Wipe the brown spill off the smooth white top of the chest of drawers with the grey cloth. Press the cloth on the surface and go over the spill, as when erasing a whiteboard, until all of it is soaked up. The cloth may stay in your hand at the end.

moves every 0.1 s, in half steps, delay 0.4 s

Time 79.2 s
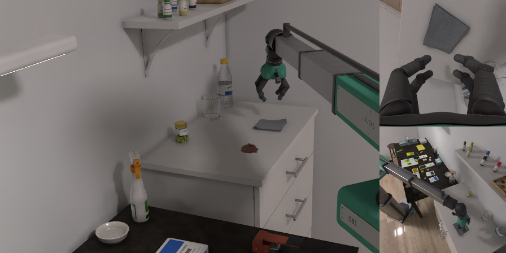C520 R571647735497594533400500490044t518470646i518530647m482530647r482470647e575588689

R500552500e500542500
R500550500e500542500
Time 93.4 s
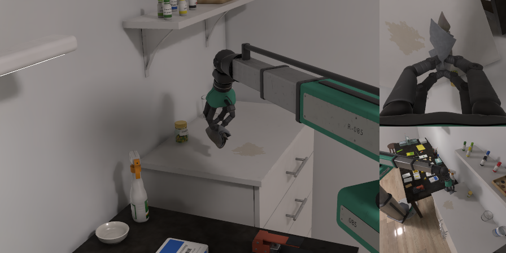C520 R515646662487594532407500463001t518493644i518510644m482506647r482497646e533588619

hold
hold
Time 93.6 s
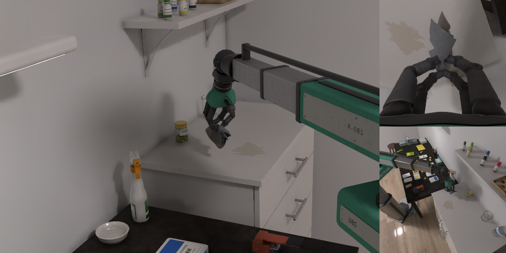C520 R515646662487594532407500463001t518493644i518510644m482506647r482497646e533588619

hold
hold
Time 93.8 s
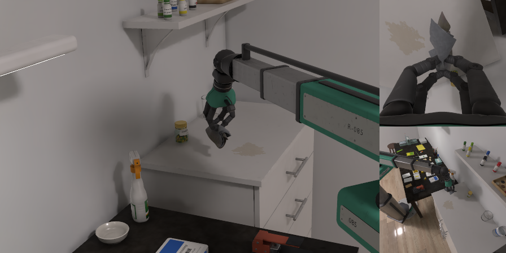C520 R515646662487594532407500462001t518493644i518510644m482506647r482497646e533588619

hold
hold
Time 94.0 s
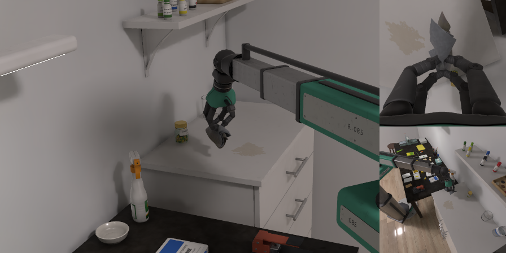C520 R515646662487594532407500463001t518493644i518510644m482506647r482497646e533588619

hold
hold
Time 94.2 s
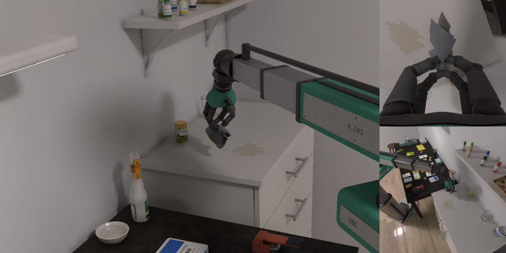C520 R515646662487594532407500463001t518493644i518510644m482506647r482497646e533588619

done
